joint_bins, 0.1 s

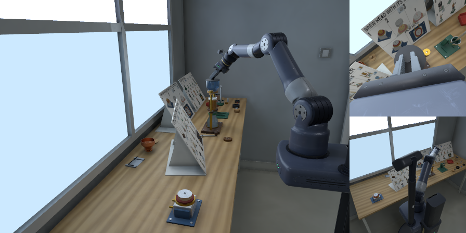R joints 56 52 42 29 52 135, 538 -558 1136, 64 -26 -72, -38 -92 0, 18. Torso joints 545. Base. Camera 293 1095 1420, 28 -91 -31, -96 -28 -4

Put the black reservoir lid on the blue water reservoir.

128 129 126 127 130 130 74 128 128 128 128
